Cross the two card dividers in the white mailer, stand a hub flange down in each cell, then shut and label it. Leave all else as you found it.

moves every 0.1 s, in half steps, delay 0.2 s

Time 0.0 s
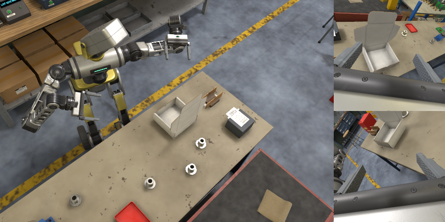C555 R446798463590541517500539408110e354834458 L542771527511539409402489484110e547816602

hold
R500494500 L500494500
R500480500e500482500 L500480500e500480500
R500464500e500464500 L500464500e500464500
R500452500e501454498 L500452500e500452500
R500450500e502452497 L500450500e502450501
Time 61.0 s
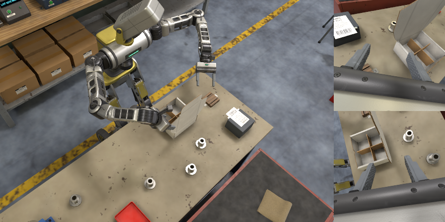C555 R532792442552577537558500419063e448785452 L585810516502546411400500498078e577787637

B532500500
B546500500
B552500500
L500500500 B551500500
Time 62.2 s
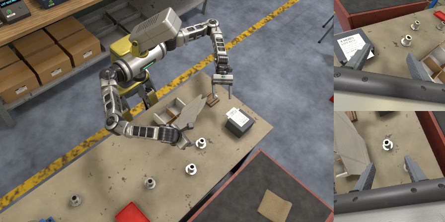C555 R553791420552577537559500419063e470785431 L606810495502546411400500498078e598787616

hold
R510518511
R521534520
R524540522
R521532520
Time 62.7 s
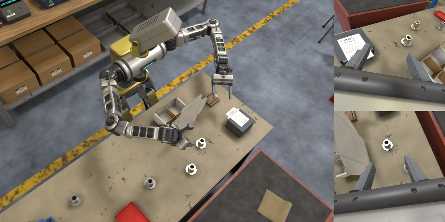C555 R554794422552577537558500419063e470787431 L606810495502546411400500498078e598787616

R519532519
R519532519
R519534519
R517530518
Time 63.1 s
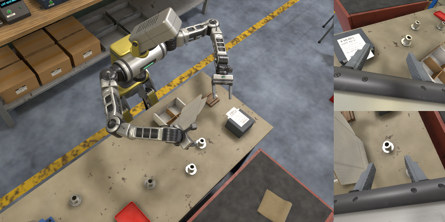C555 R559801426552577537558500419063e471791431 L606810495502546411400500498078e598787616

R517530518
R517528518
R517532518
R519532519
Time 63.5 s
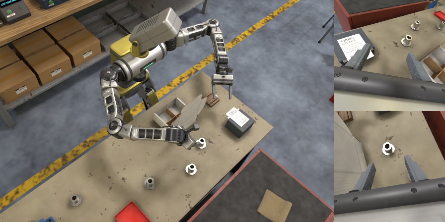C555 R562807429552577537558500419063e471793431 L606810495502546411400500498078e598787616

R519532519
R519532519
R517530518
R516530516
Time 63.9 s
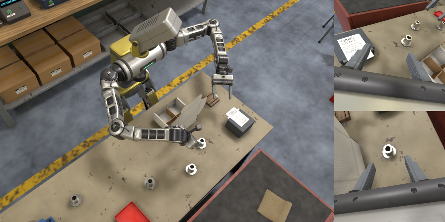C555 R566814433552577537558500419063e473797432 L606810495502546411400500498078e598787616

R518530516
R519532519
R521534520
R521534520
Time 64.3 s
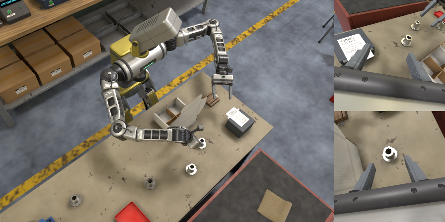C555 R570820436552577537559500419063e475800433 L606810495502546411400500498078e598787616

R519534519
R517532518
R512518512
hold
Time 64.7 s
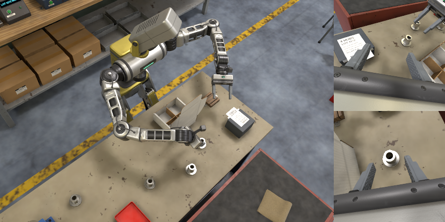C555 R575829441552577537559500419063e478804435 L606810495502546411400500498078e598787616

R500500500
hold
R502504501
R507520504
R513540510
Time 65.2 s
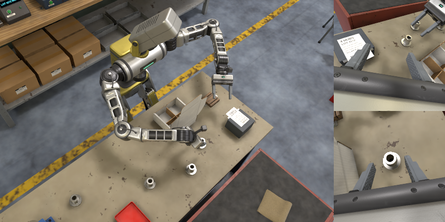C555 R576830442552577537558500419063e478805435 L606810495502546411400500498078e598787616

R520550514
R521550515
R518542513
R513530510
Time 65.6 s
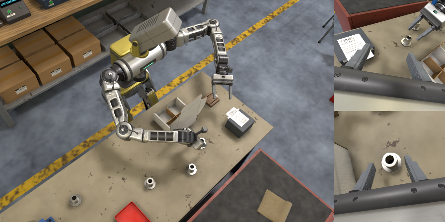C555 R579838444552577537559500419063e481809437 L606810495502546411400500498078e598787616

R507516504
hold
R500500500
R500500500500500500460
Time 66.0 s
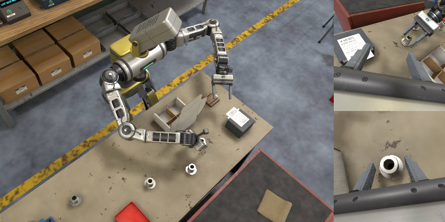C555 R581844446552577537559500419063e482811438 L606810495502546411400500498078e598787616

R500500500500500500460
R500500500500500500460
R500500500500500500465
hold
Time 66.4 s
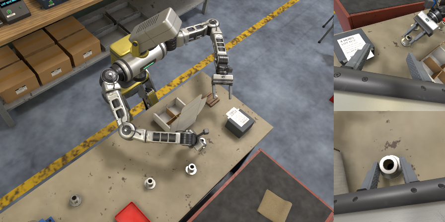C555 R581844446552577537559500419035e482811438 L606810495502546411400500498078e598787616

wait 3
R500474500
R498448499500502500500
R487420494501504498500
R471410487501508498500
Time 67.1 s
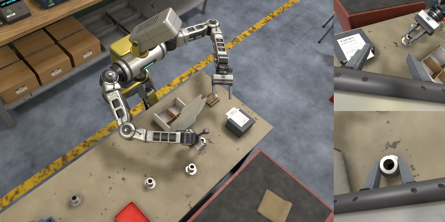C555 R582841446552577537558500419036e482810438 L606810495502546411400500498078e598787616

R453408477501516498500
R439412473500520500500
R430416469500522500500
R429416471500522500500
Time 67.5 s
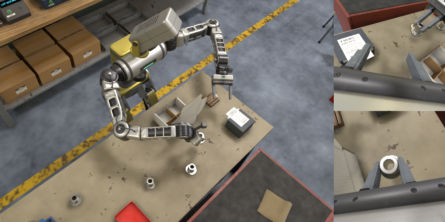C555 R574823443555577533551500414036e477803434 L606810495501546411400500499078e598787616

R428418476500522500500
R429416483500524500500
R428418492501526498500
R426418500501526498500
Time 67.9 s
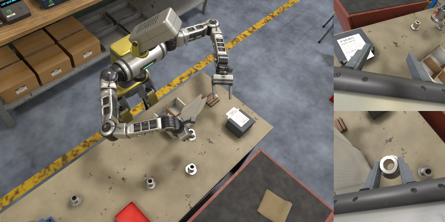C555 R557804437560577521534500406036e460794429 L606810495501546411400500499078e598787616

R427422512500528500500
R432428524500528500500
R447446534500526500500
R462464536502522501500
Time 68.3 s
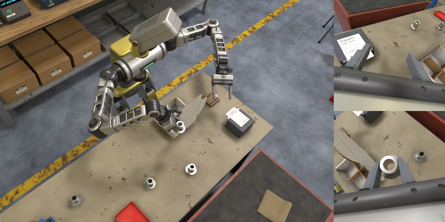C555 R542787439564577508514499401036e448787429 L606810495501546411400500499078e598787616

R477480535502518501500
R484488535500516500500
R489496549500522500500
R491504569500528500500
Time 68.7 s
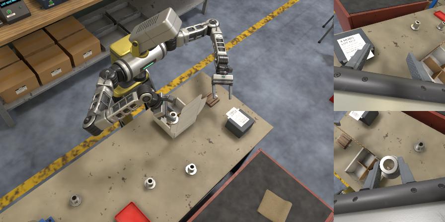C555 R536783446564577500501500400036e445784429 L606810495501546411400500498078e598787616

R503522584500534500500
R518540586501536498500
R532556578501536498500
R540566569502536501500
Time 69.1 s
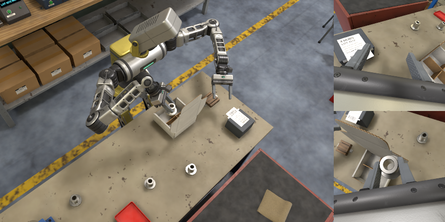C555 R535786460563577486479499402036e449779430 L606810495502546411400500498078e598787615

R548572559502538501500
R553576551501538498500e614496531
R556580539501536498500e605500540
R559580531502536501500e594492545
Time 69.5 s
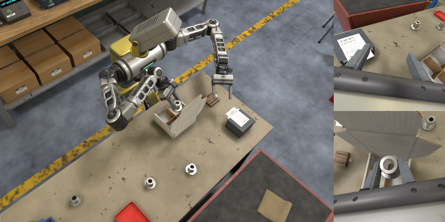C555 R546802475556577468451499413036e477776434 L606810495502546411400500498078e598787615

R557578522502536501500e584498546
R551570519501532498500
R533558511501522498500
R516542505
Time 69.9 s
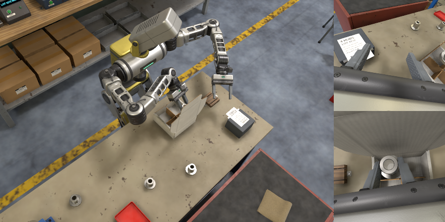C555 R557817480547577456432499426036e492775441 L606810495502546411400500498078e598787615

R504522500500504500500
hold
hold
hold
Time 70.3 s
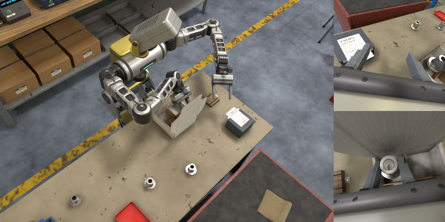C555 R561825482544576453427500432036e499780446 L606810495502546411400500498078e598787615

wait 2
R499518502
R497538501
R499556502
R500558500
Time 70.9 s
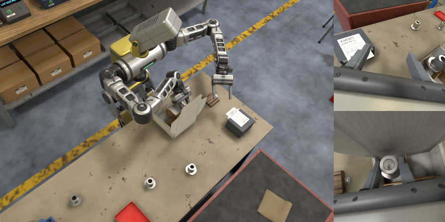C555 R560828482544577453427500432036e499782446 L606810495502546411400500498078e598787616

R499550502
R499536502
R499526502
R500522500500500500510
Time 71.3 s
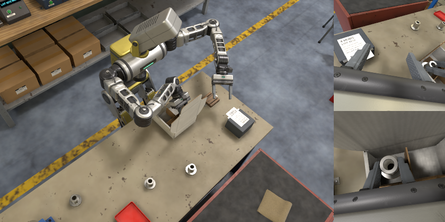C555 R560839482544577453427500432036e500788446 L606810495502546411400500498078e598787616

R500512500500500500506
hold
hold
hold
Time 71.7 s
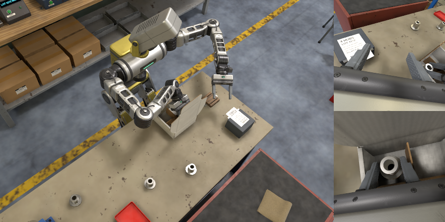C555 R561843482544576453427500432041e500790446 L606810495502546411400500498078e598787616

hold
R495476504
R490450508
R483426509e496456500
R475418503500500500503e486438496
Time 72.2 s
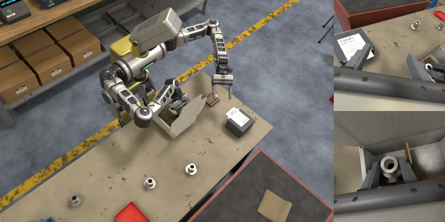C555 R559838482544577453427500432042e500787446 L606810495502546411400500498078e598787616

R462414486500498500500e459418482
R448418466500494500500e430418472
R442420453500494500500e412440463
R443424447500494500505e403464460
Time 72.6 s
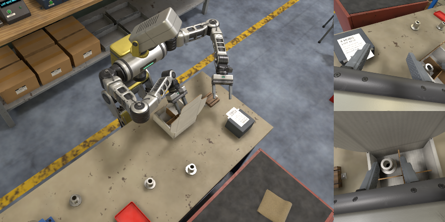C555 R552820480545576454429500430045e492772442 L606810495501546411400500499078e598787616

R445428441500494500500
R445432436500494500500
R448436427499496502500
R454444418499496502506
